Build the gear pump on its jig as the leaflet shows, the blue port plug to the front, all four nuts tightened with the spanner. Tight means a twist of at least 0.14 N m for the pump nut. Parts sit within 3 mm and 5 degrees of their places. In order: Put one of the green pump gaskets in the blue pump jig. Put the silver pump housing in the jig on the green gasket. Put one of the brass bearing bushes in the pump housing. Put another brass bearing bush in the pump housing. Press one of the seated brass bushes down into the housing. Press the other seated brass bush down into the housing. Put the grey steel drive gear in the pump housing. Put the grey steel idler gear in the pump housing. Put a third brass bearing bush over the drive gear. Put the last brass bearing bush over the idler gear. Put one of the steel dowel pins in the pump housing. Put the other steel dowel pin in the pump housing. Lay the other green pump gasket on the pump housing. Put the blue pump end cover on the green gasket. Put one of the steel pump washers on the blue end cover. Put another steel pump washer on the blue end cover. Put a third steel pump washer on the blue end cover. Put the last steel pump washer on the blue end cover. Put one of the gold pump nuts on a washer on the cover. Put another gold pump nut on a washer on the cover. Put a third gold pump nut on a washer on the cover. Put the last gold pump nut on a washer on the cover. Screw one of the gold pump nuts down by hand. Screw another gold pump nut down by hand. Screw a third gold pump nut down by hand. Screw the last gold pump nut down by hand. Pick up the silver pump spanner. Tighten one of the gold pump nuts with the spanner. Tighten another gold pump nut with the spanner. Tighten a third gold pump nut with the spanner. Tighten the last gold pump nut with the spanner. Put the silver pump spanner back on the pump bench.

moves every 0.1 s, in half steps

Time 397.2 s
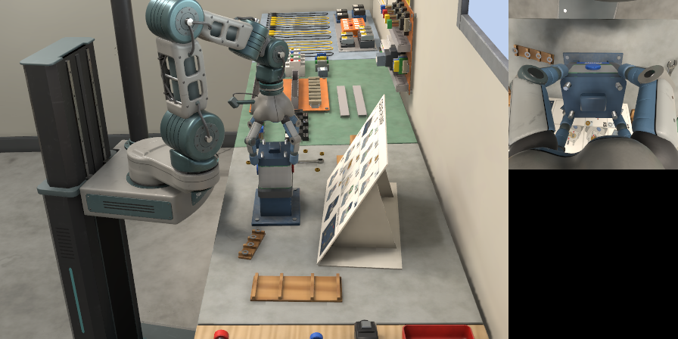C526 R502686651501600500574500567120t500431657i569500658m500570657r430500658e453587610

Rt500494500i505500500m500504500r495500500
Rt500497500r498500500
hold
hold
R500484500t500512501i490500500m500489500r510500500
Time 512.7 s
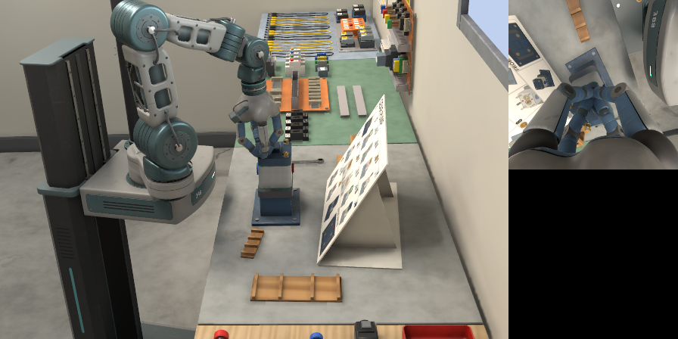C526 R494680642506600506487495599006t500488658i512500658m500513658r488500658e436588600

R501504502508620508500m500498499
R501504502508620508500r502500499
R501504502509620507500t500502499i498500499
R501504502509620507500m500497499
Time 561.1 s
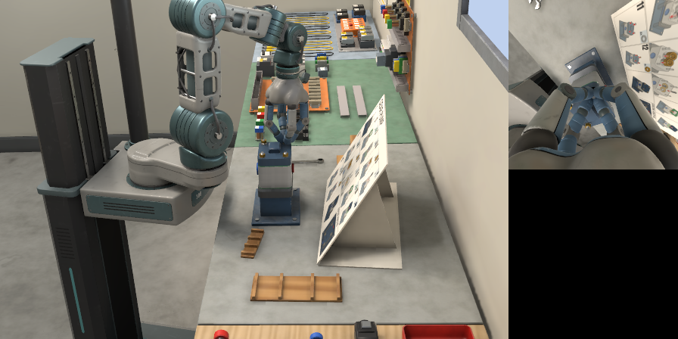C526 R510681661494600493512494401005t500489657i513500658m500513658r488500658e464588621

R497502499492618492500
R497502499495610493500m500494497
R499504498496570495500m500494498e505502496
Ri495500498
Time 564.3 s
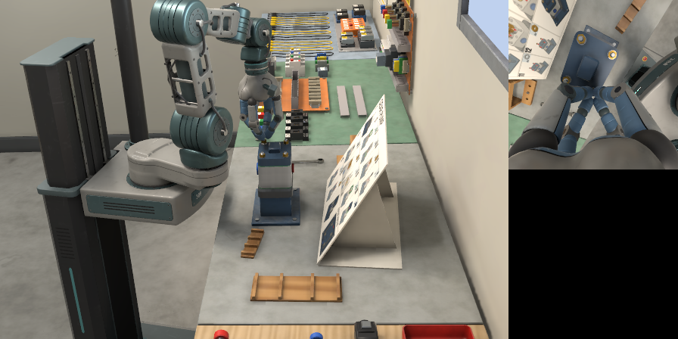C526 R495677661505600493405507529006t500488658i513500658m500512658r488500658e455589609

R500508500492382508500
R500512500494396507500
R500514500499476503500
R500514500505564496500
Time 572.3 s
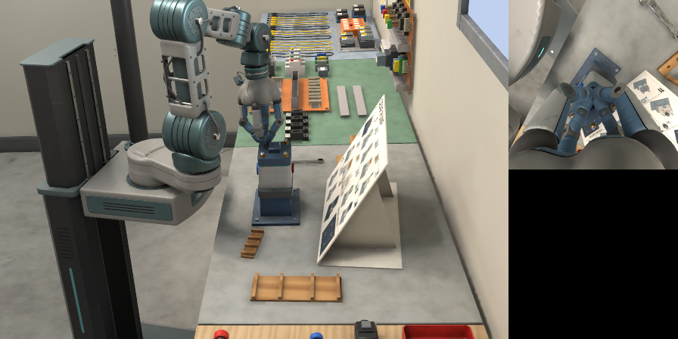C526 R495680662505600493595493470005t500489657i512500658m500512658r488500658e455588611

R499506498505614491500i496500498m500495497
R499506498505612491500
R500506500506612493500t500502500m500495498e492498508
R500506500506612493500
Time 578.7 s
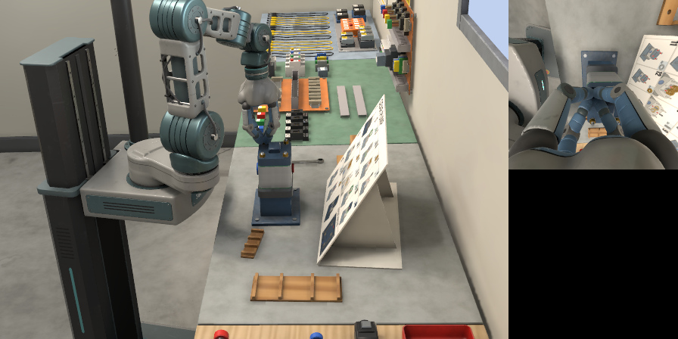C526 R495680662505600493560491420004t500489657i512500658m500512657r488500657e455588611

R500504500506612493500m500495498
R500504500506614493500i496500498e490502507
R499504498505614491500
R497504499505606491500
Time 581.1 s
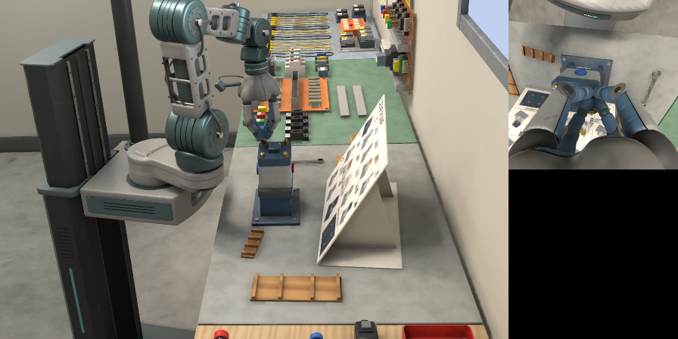C526 R495677661505600493560503580006t500487658i512500658m500513658r487500657e455589609

R500500500494382507500
R500500500495382509500
R500500500492382508500
R500500500492382508500
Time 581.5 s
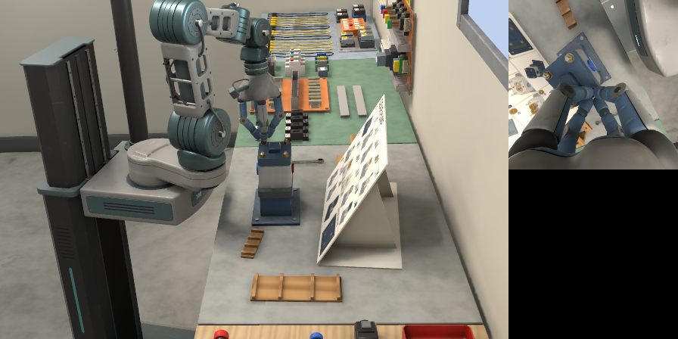C526 R495677661505600493476508597006t500487658i512500658m500513658r487500657e455589609

R500500500494382507500
R500500500495382509500
R500502500493382509500
R500510500492382508500
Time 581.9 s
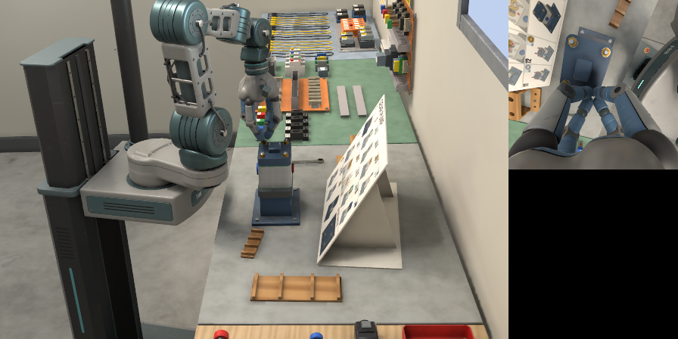C526 R495677661505600493410507543006t500487658i512500658m500513658r487500657e455589609

R500518500496398506500
R500518500500478500500
R500512500502566495500
R500506500506610493500
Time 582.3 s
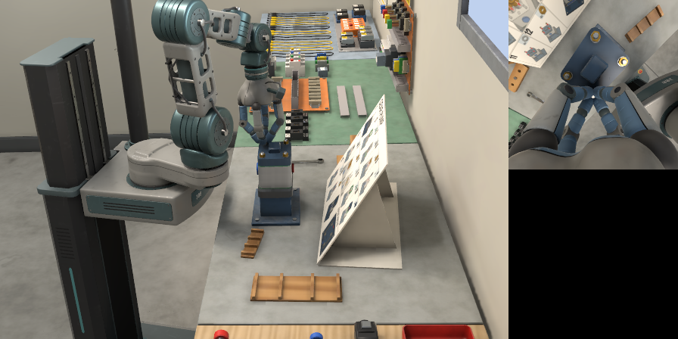C526 R495680661505600493404507526006t500487658i512500658m500513658r487500657e456589610

R500504500508620492500
R500504500507620491500i498500499
R500504500505620491500m500498500r501500501
R500504500506620493500
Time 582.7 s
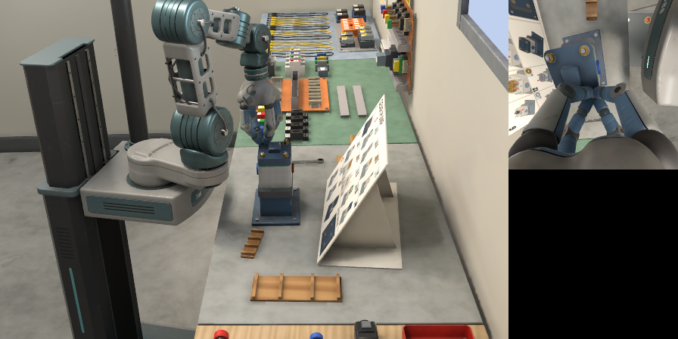C526 R495681662506600493459509591006t500488658i512500658m500513658r487500657e456589610

R500500500506620493500t500502499r501500500e496494506
R499502498506618493500m500498499
R497502499508618492500i498500499r502500499
R500502500508618492500t500503499m500497498r503500499
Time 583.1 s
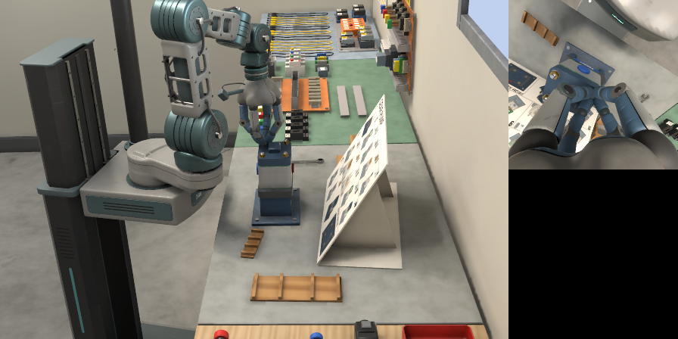C526 R495681662505600493544504590007t500488658i512500658m500513658r487500658e455588610

R500502500506618493500m500496498
R500504500505620491500r504500499
R500504500505620491500
R500502500508618492500m500495498
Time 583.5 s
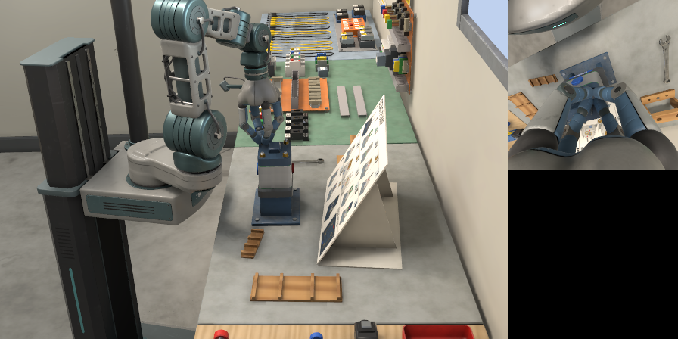C526 R495680662505600492597497523006t500488658i512500658m500513658r487500658e455588611

R500502500508618492500i497500499r504500498
R500504500507618491500
R500504500505618491500m500495498r505500498
R500504500508620492500
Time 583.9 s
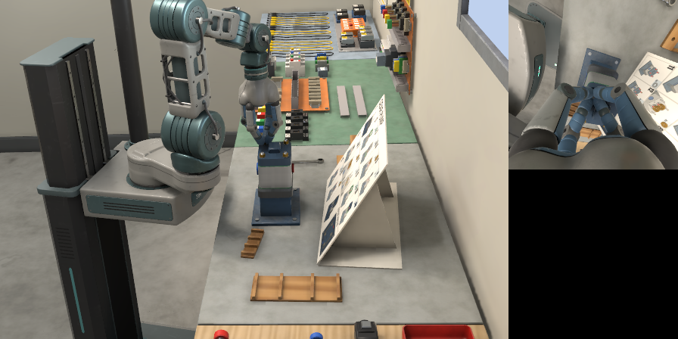C526 R495680662505600493580491440005t500488658i512500658m500513658r488500658e455588611

R499504498508620492500i497500498m500494497
R499502498507618491500r504500498
R500504500505618491500e492500508
R500504500506618493500i496500498r504500497
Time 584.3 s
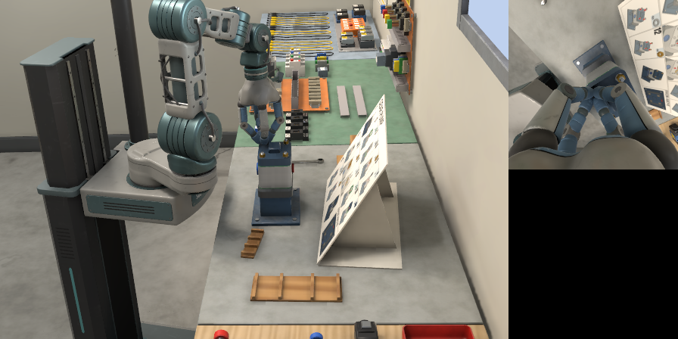C526 R495680662505600493504493400005t500489658i512500657m500512658r489500658e454588611

R500504500506612493500
R502504499504570494500t500502499r503500498
R500504500501526497500
Ri495500498r502500499
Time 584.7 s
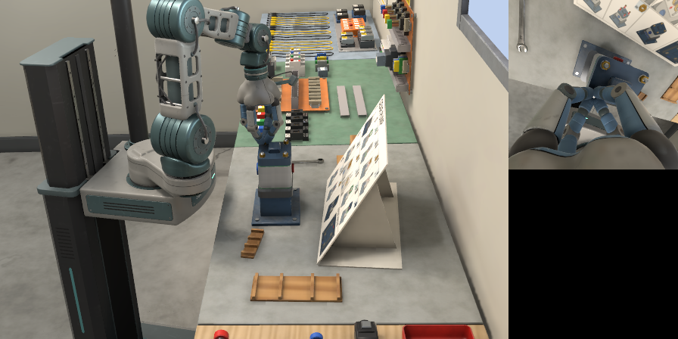C526 R495680662505600493453496412004t500489657i513500658m500512657r490500657e453588612

Rr501500499
R500500500t500495499i501500499m500502498r494500500
R500486500t500481499i516500499m500516498r480500500
R500466500500498500500t500477498i521500498m500521498r477500500
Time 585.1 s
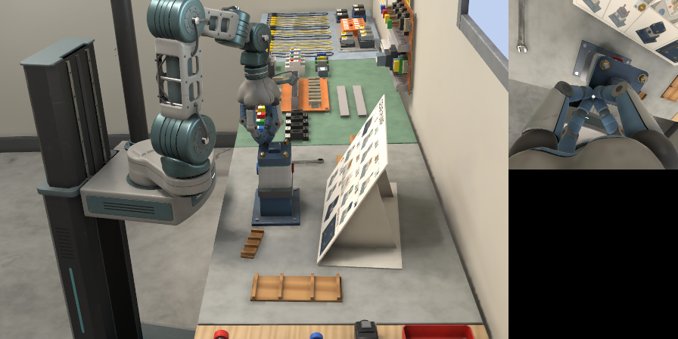C526 R495679662505600493453496412014t500482657i516500657m500515656r483500657e453588612

R501450502501486502500t500484500i517500499m500517500r484500500
R504446509499472503500t500495501i508500501m500509502r494500501
R512458528499460503500
R518480547498450505500
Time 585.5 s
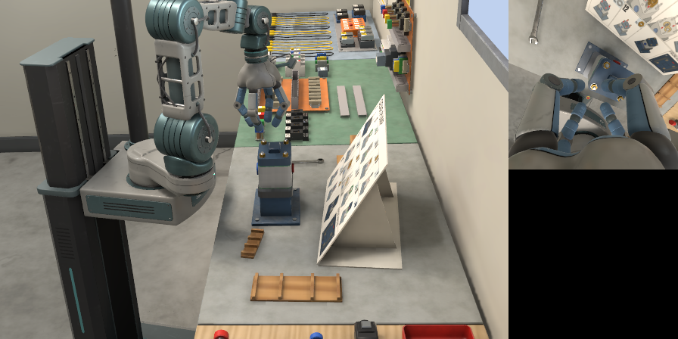C526 R496669664505600494469496405045t500468657i532500657m500532657r468500657e453588611

R523506558498438505500
R524526561498430505500m500499500
R523534560500426504500
R522540556500424504500
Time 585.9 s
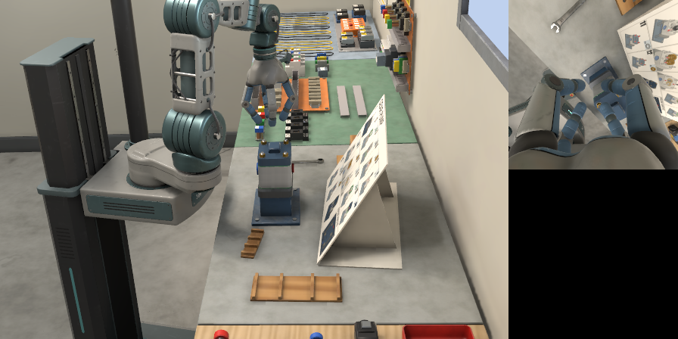C526 R501673677504600494519494402045t500468657i532500658m500532658r468500658e462589622

R520542552500424504500
R519542549500422504500
R519542549502422504500
R516544548502422504500
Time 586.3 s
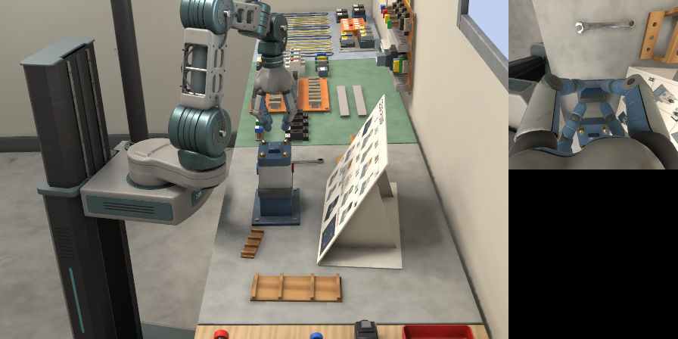C526 R505682688503600496570495429045t500468657i532500658m500531658r469500658e469591633

R518544547502422504500
R518544547502422504500
R517546545502422504500
R517548545501422502500
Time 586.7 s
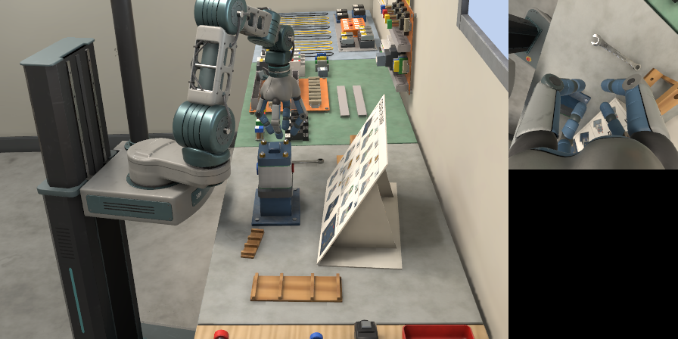C526 R509692698501600497598498479045t500468657i532500658m500531658r469500658e476594644

R518548547503422501500
R518550547503424501500e527532547
R518552547501428502500e529536548
R518552547501432502500
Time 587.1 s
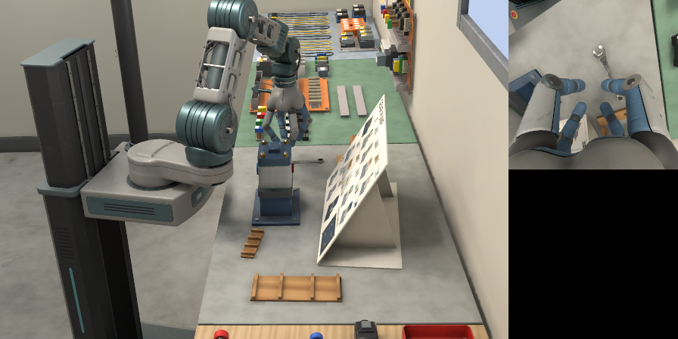C526 R513703708501600498594500535044t500468657i532500658m500531658r469500658e482601656

R516548543503440501500
R513542536503452501500
R509530527503468501500
R506520519502480499500
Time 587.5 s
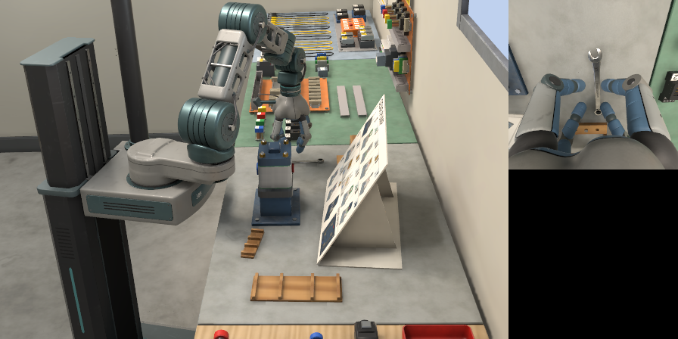C526 R516712716499600499575501566044t500468657i532500658m500531658r469500658e487606664

R504510509502490499500
hold
hold
hold
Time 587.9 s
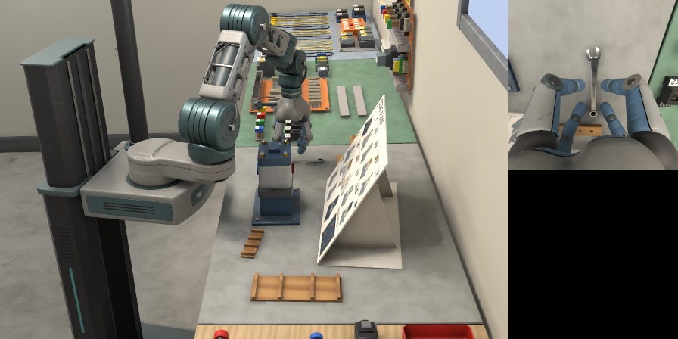C526 R516713718500600500572500569044t500468657i532500658m500531658r469500658e487607666

R498512501
R500524500
R500536500
R500538500
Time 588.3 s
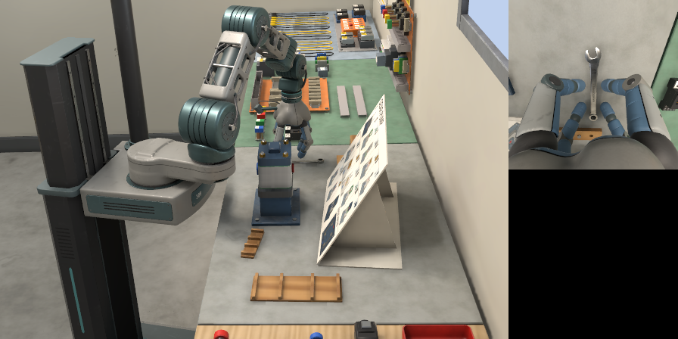C526 R516718718500600500572500569044t500468657i532500658m500531658r469500658e488609667

R500534500
R500524500
hold
R500502500
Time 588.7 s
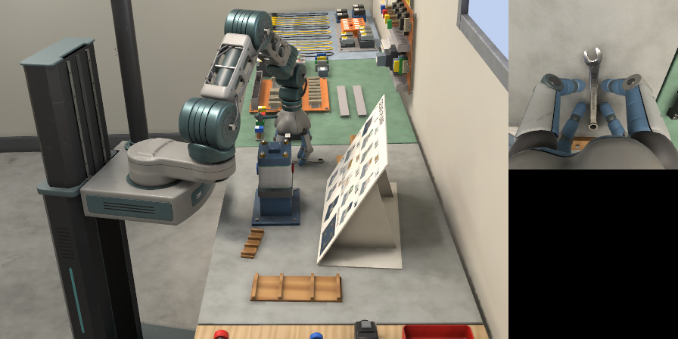C526 R516723718500600500572500569044t500468657i532500658m500531658r469500658e489612669

hold
hold
Rt500504500i494500500m500495500r505500500
hold
Rt500504500i494500500m500495500r505500500
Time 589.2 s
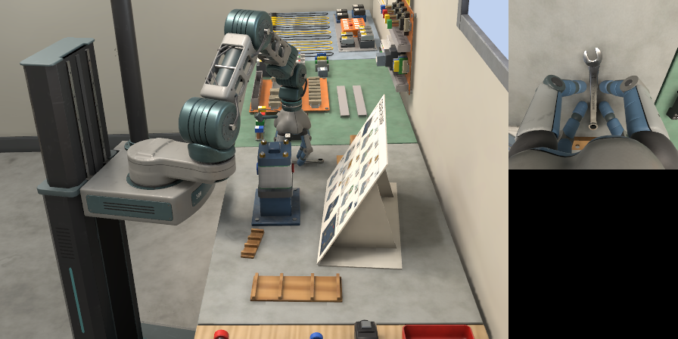C526 R516723718500600500572500569037t500471657i527500658m500528658r472500658e489612669

Rt500504500i494500500m500495500r505500500
Rt500504500i494500500m500495500r505500500
Rt500504500i494500500m500495500r505500500
Rt500504500i494500500m500495500r505500500
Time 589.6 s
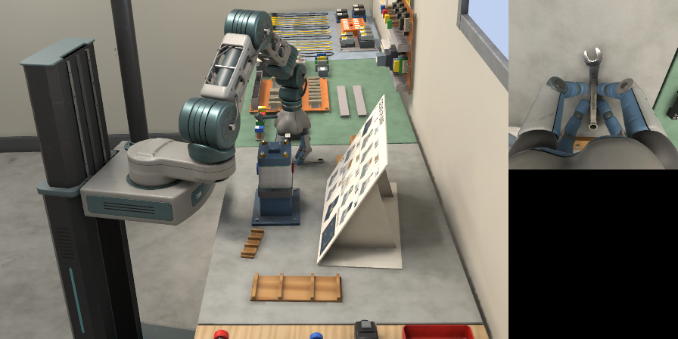C526 R516723718500600500572500569027t500476657i521500658m500522658r478500658e489612669

Rt500504500i494500500m500495500r505500500
Rt500504500i494500500m500495500r506500500
Rt500504500i494500500m500495500r506500500
Rt500504501i494500500m500495500r506500500
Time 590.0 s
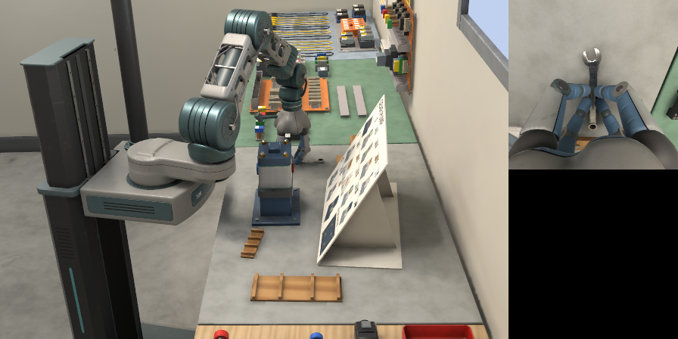C526 R516723718500600500572500569016t500481657i514500658m500516658r484500658e489612669

Rt500504501i494500500m500495500r506500500
Rt500505500i493500499m500495500r506500499
Rt500506500i498500499m500494500r502500499
Rt500503499i494500498m500497499r505500498
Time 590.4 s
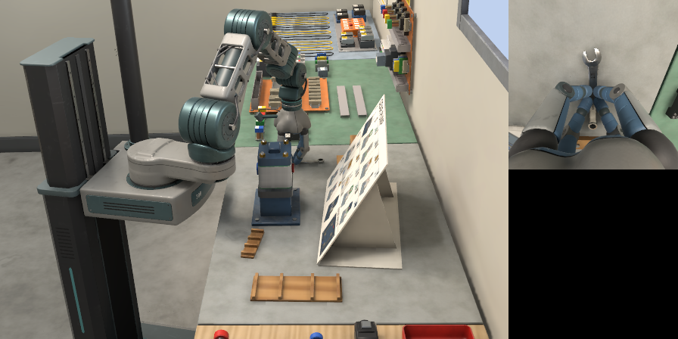C526 R516723718500600500572500569009t500485659i513500659m500513659r485500659e489611669

Rt500507496i487500493m500490494r513500494
Rt500512493i479500488m500483489r520500489
Rt500515491i474500484m500478486r525500485
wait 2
R500484500500502500500
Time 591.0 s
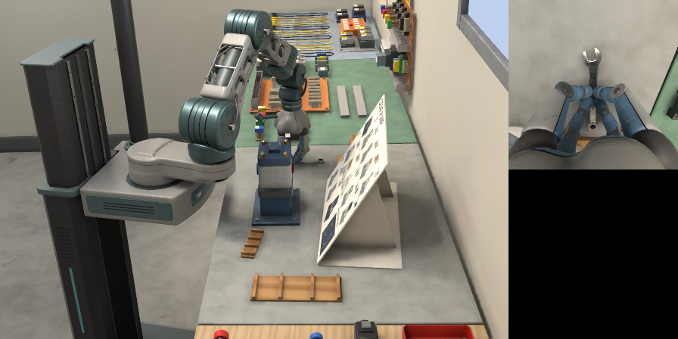C526 R516723718500600500572500569009t500485658i513500659m500513658r486500659e489611669

R499462498
R502434488500506500500
R502414475500514500500
R505404456500518500500
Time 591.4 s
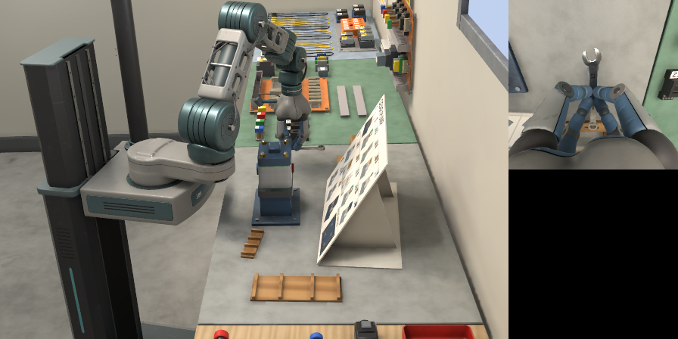C526 R516708714500600501577500564009t500485658i513500659m500513658r486500659e486605663

R507404436498522501500
R509412420498524501500
R512422410500526500500
R511432404500526500500
